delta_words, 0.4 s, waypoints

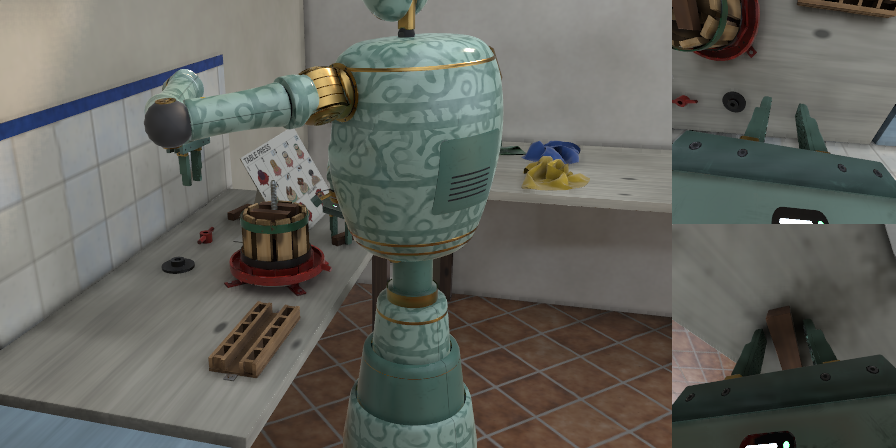R 0 804 2020, 0 100 0, -71 0 71, 48. L -349 495 1639, 1 100 0, -40 0 -92, 32. Base. Camera 821, -1 35 94, 100 2 0

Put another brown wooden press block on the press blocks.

R left 1 tipaway 0 close 33 L right 0 B500500500
